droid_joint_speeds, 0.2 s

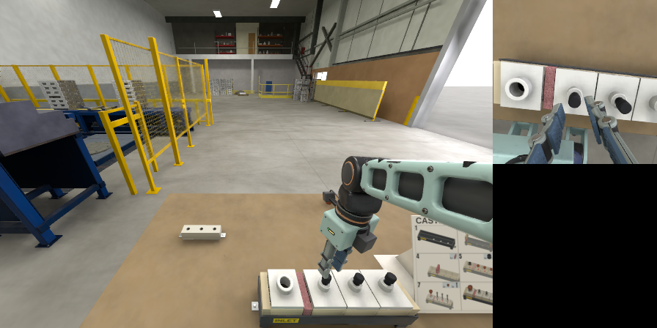R joints -8 -20 -22 133 -8 65 -31, 270 -87 218, 1 -1 -100, 37 -93 1, 34. Torso joints 338. Base. Camera 11 135 653, 89 0 -46, 0 -100 0

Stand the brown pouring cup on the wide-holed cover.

[0.00, 0.00, -0.01, 0.00, 0.00, 0.00, -0.01, 0.76, 0.000, 0.000, -0.047, 0.00]
